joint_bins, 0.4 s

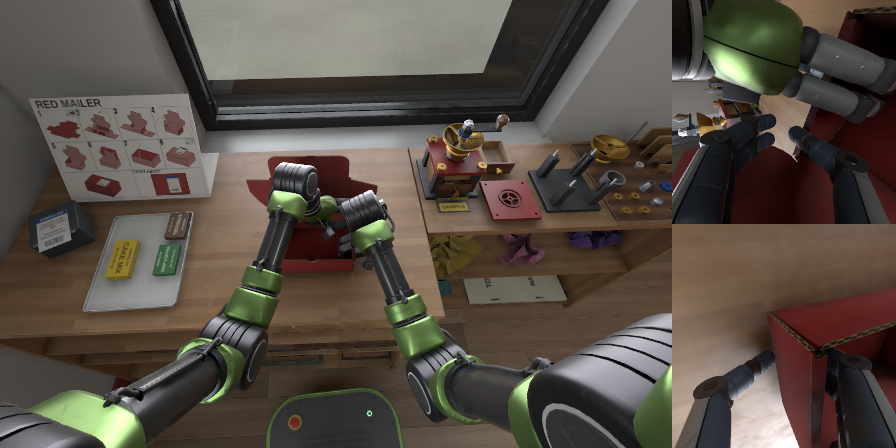R joints -16 7 99 -20 -107 -71, 509 -92 22, 15 35 -93, 9 93 36, 19, tips 0 -19 144, 12 18 145, -12 18 146. L joints -22 21 86 12 -99 -58, 568 -106 103, 11 -80 -60, -7 59 -80, 13, tips 0 13 144, 12 -17 147, -12 -17 147. Torso joints 626. Base. Camera 98 -7 819, 54 -6 -84, -10 -99 0

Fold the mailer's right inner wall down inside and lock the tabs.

128 128 129 128 127 128 56 128 126 128 128 129 128 128 129 129 128 130 138 128 117 131 103 128 128 128 128 128 128 128 128 128 128 128 128 128
